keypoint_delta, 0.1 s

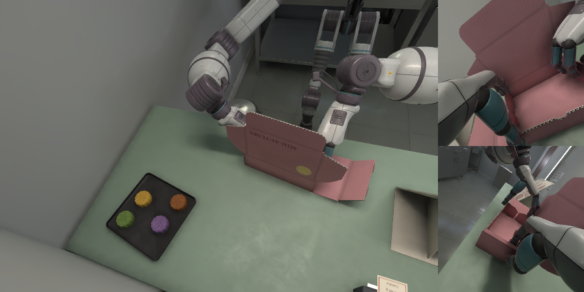R 13 725 491, 8 100 -3, 86 -8 -50, 3, tips 22 48 151, 30 72 154, 6 73 153. L 218 695 417, -4 99 -9, 42 10 90, 114, tips 21 11 153, 30 -121 155, 6 -125 153. Base. Camera 1654, -11 82 56, 99 14 0

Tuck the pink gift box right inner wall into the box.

R499499501502500503494502506t500501500i500500499m500500499 L499509496497494494510506521t500498501i500500500m500506501 B500500500
